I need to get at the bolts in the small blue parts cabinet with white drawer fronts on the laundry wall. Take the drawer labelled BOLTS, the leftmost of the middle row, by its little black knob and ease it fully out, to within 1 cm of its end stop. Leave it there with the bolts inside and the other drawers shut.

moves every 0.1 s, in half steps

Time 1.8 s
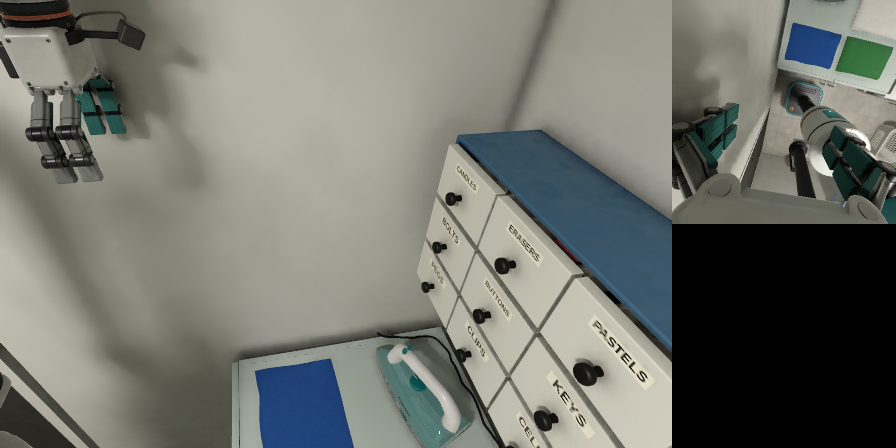C539 R422566360500600500521500402120e382499245

R499502496500500500460
R519508498502500492460
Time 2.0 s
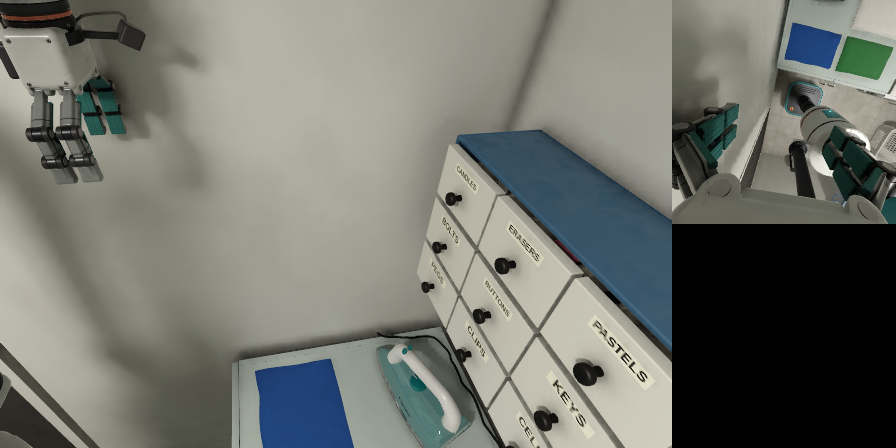C539 R423567360501600500521500402120e382499245

R549520499503500482460
R575532500505500474500
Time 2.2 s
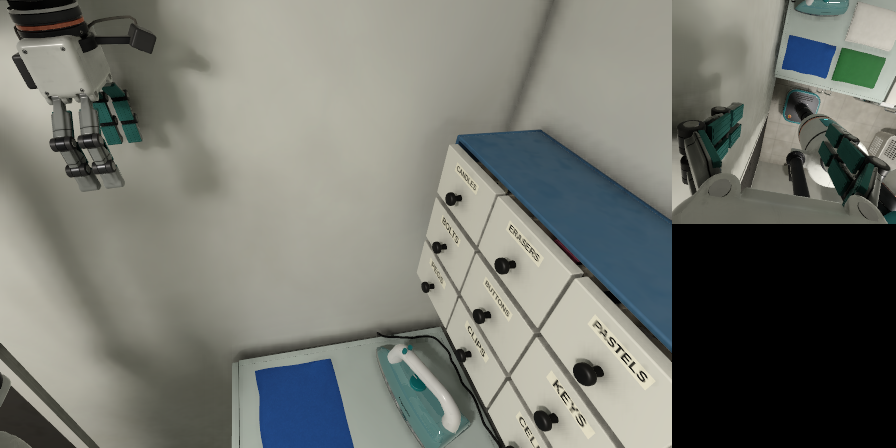C539 R430569361508600502521500402102e381499246

R593538502506500469460
R599540503509500465469
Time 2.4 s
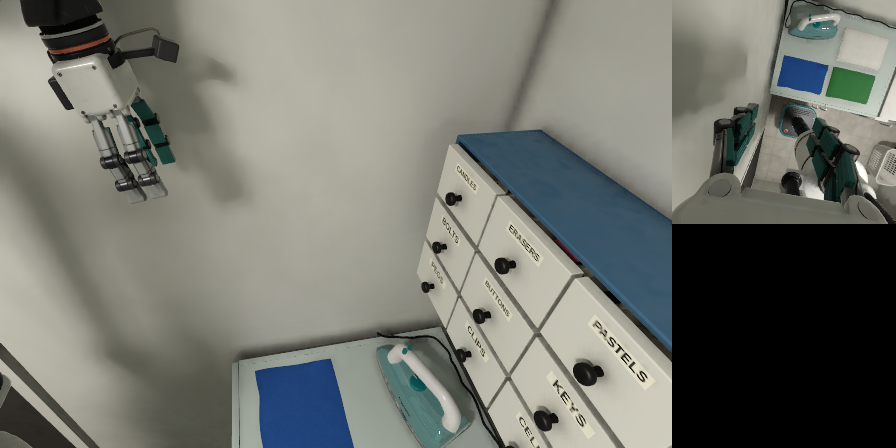C539 R441574361520598504521500402080e381498247

R599540503509500463500
R598540501507500463500
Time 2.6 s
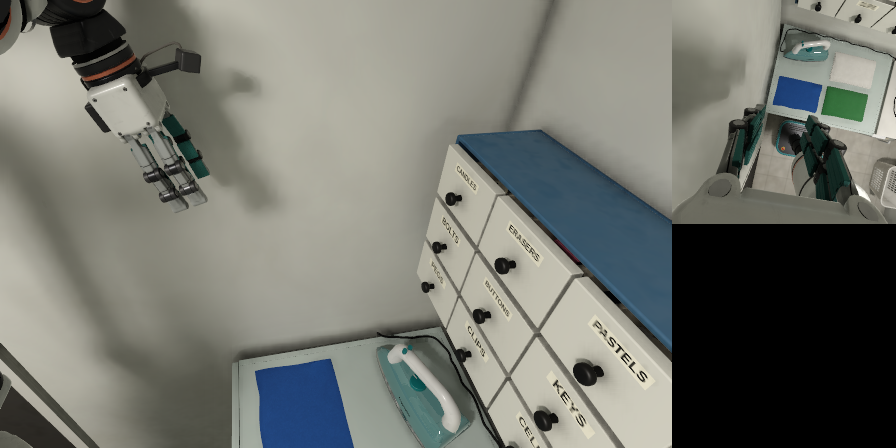C539 R452578362533594507521500402059e381498249

R598540501507500465500
R598538501507500465500
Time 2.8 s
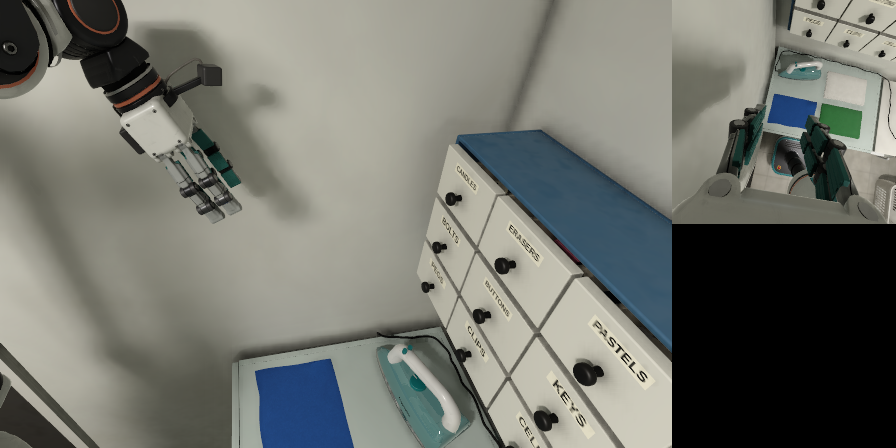C539 R463583363544589510521500402059e381497252

R598538501507500463500
R597538503507500463500
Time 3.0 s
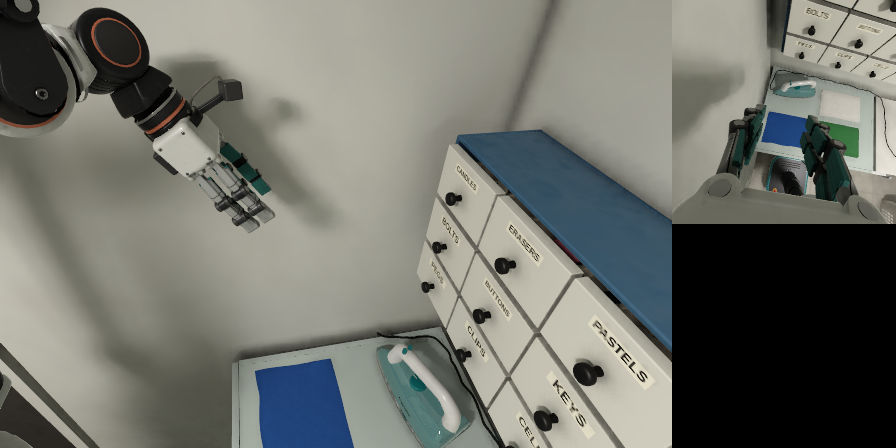C539 R474587363556582512521500402059e383497256

R597538503507500465500
R597538503507500465500
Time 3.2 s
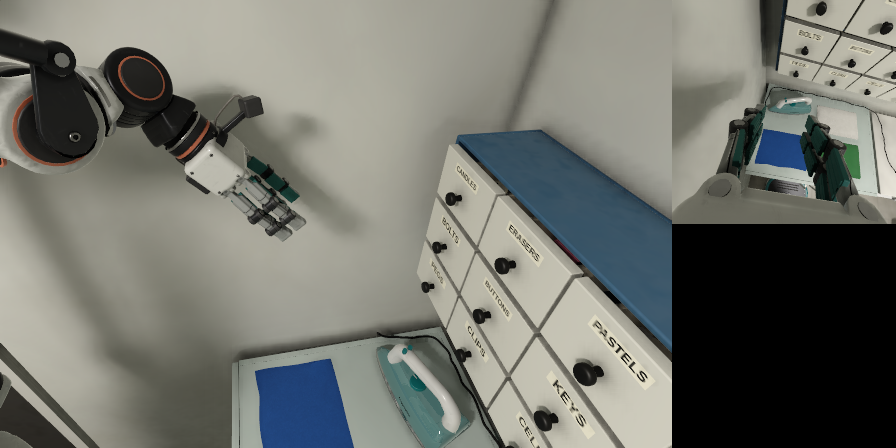C539 R485591364566574514521500402059e386496262

R598538501507500465500
R596538500507500465500
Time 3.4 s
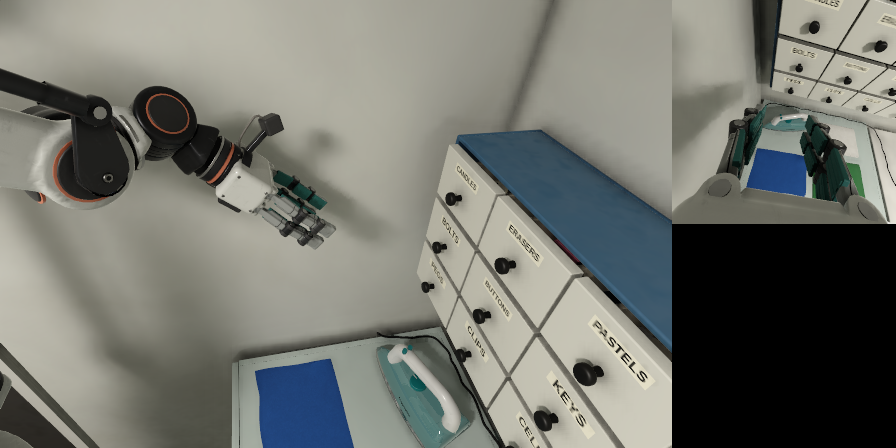C539 R497596365575564516521500402059e391496270

R596538500507500465500
R597538503507500465500
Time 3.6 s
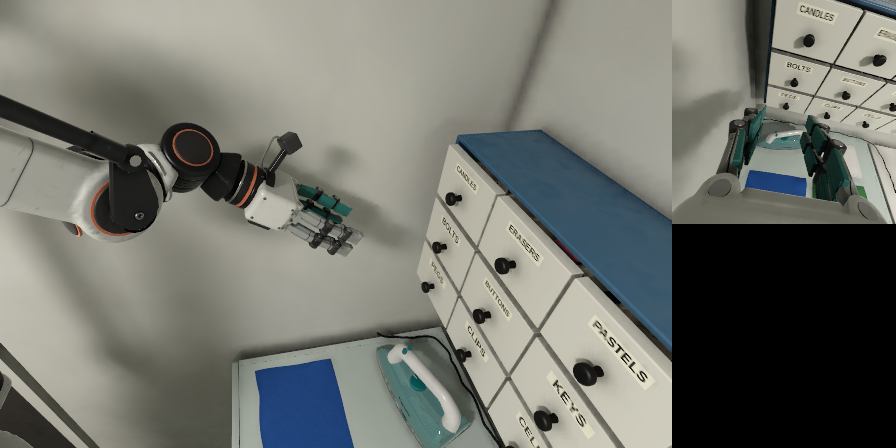C539 R508600365583553518521500402059e398496279

R597538503509500465500
R589536501508500467500
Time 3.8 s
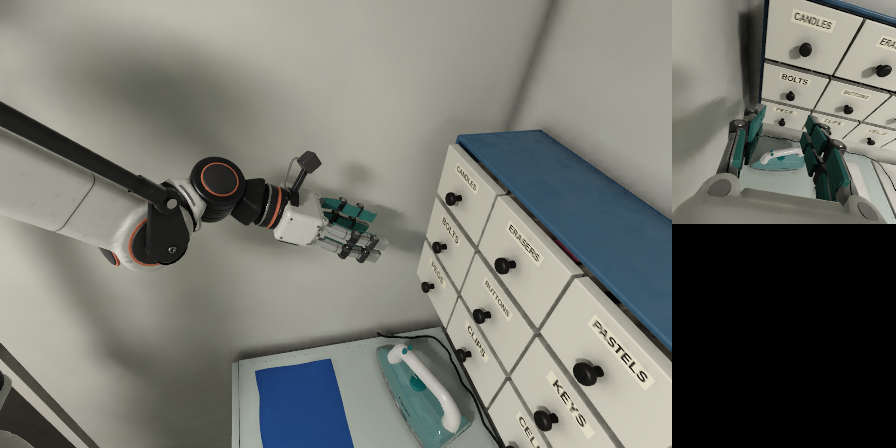C539 R519604366589541520521500402059e407499290

R580532499506500471500
R562524498504500478500
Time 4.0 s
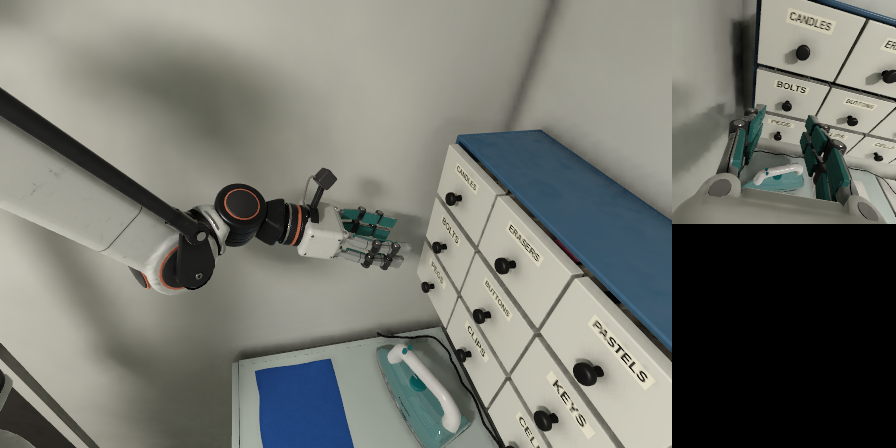C539 R527607367593531521522500402059e417504298

R541516498503502484500
R521510498
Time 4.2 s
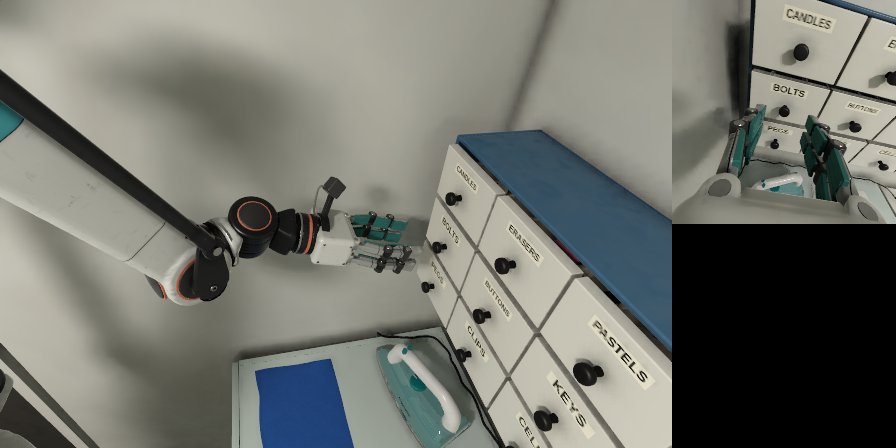C539 R531609367594526520521500402059e422507303

R504504499500500498500
hold
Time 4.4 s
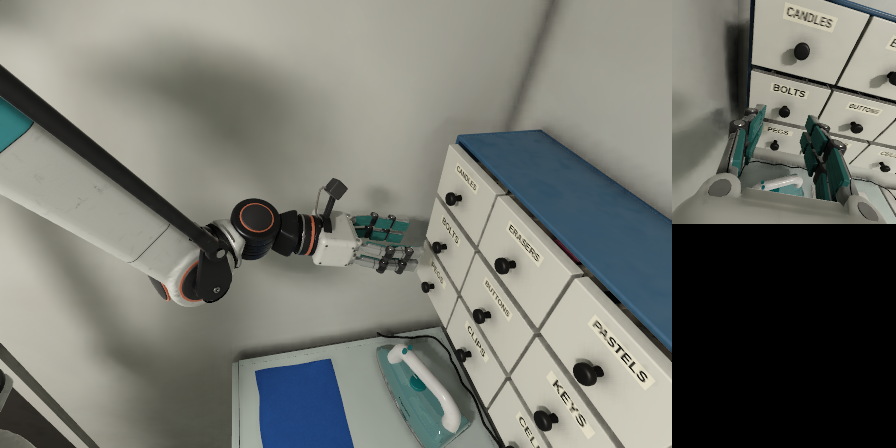C539 R532609367594526520521500402059e423508304

hold
hold
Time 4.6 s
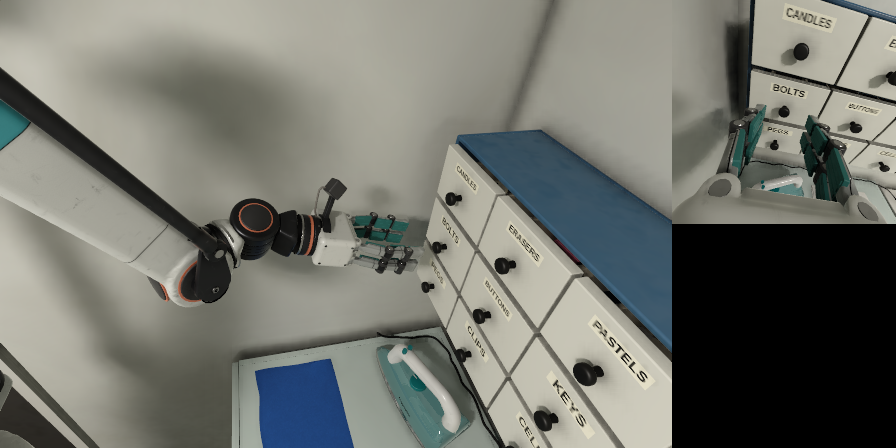C539 R531609367594526520521500402059e423507304

hold
hold
R497502495
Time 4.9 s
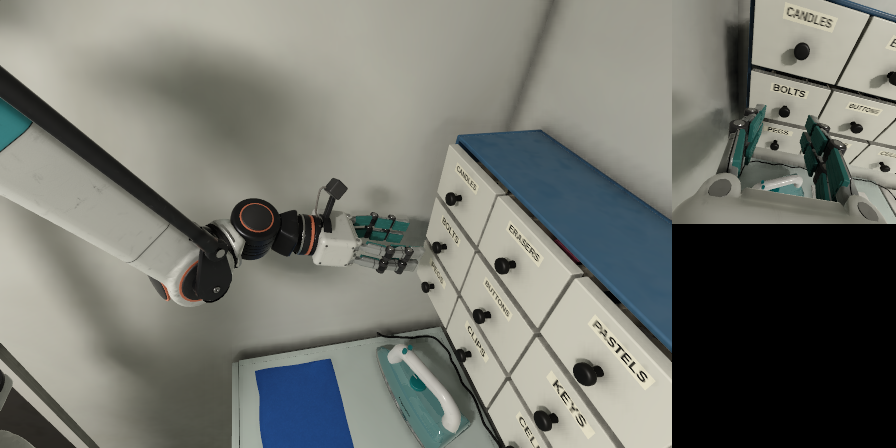C539 R532609367594526520521500402059e423508304

hold
R499500496
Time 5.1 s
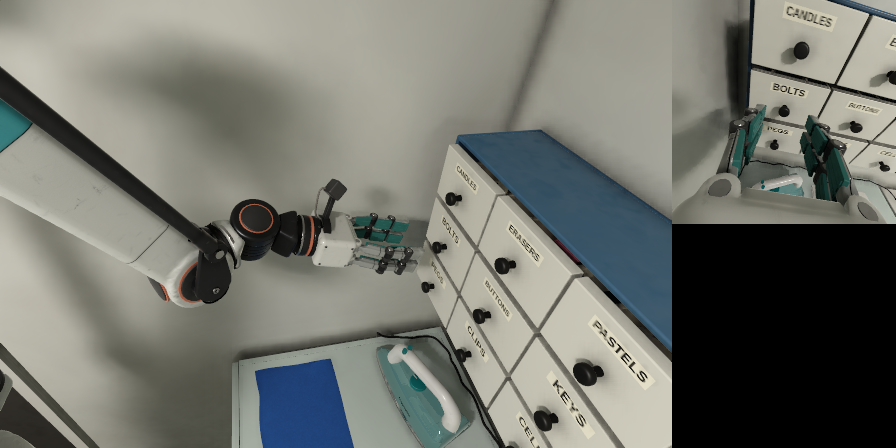C539 R532609367594526520521500402059e423508304

hold
hold
R518506501500500498491
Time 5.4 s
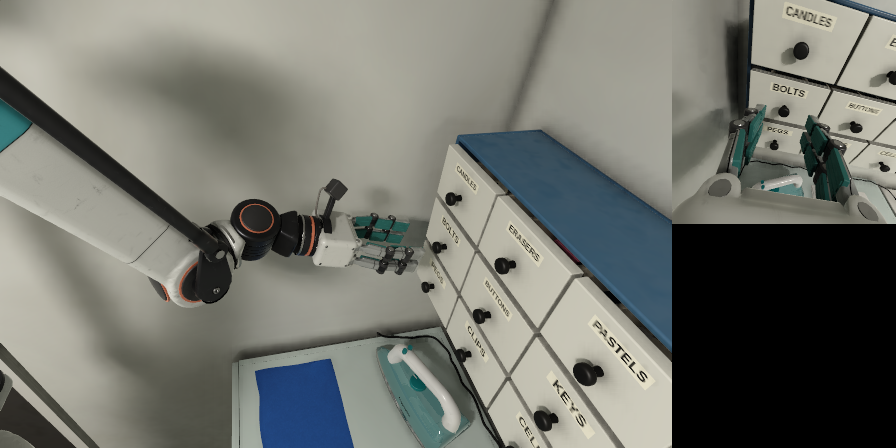C539 R532609367594526520521500402059e423508304

R538510505500500498480
R547514507
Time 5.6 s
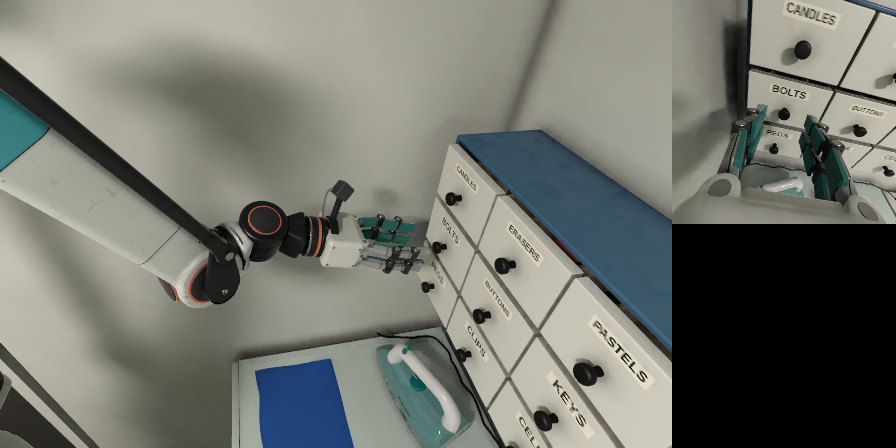C539 R536610368594526520521500402048e427509305

R546514505500500500487
R534510503
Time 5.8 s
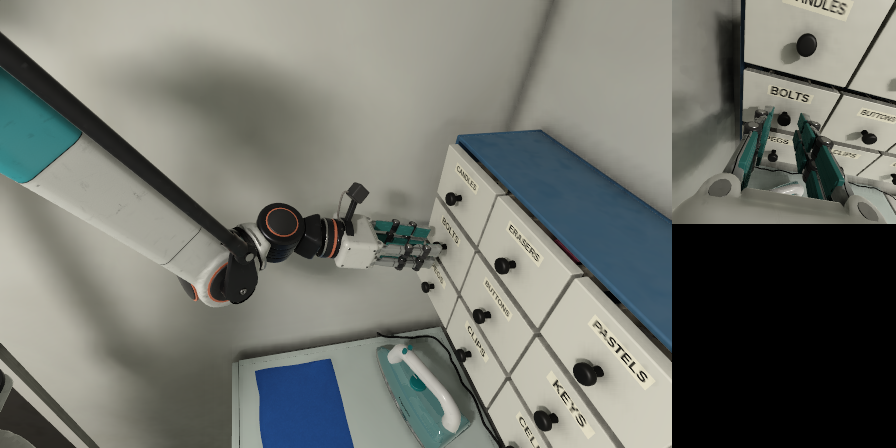C539 R542612369594526520521500402036e430511307

R524506501
R515504499
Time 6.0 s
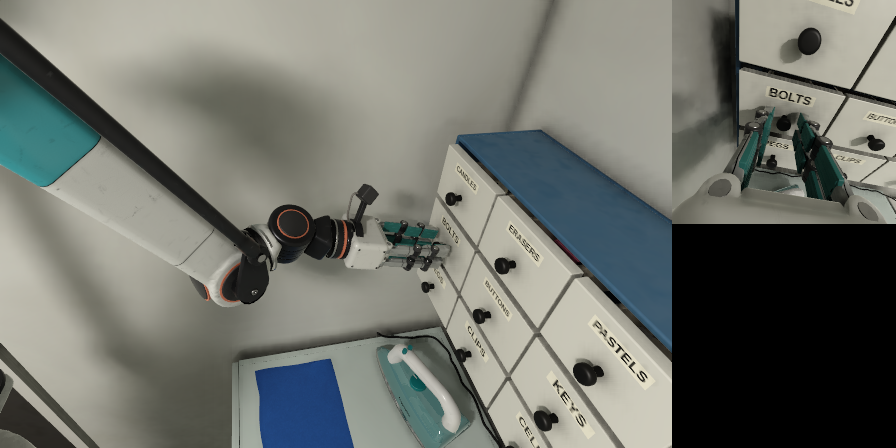C539 R545612369594526520521500402036e432513307

R506502499
hold
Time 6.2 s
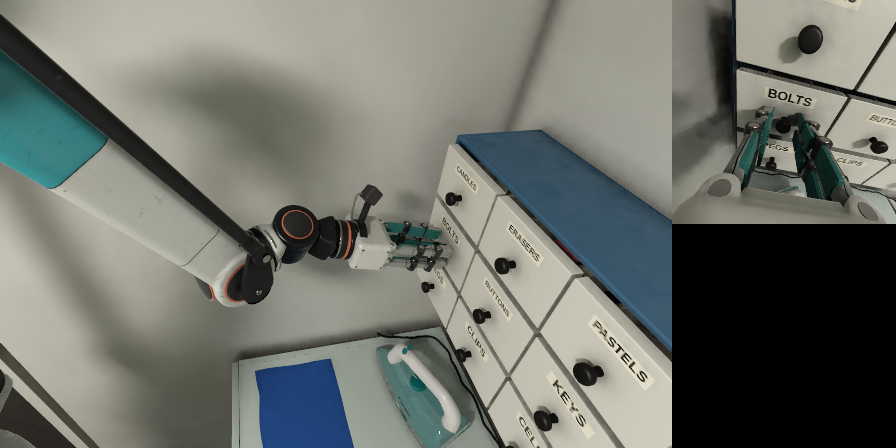C539 R546613370594526520521500402036e432513308

R498500498
R498500498502500500464
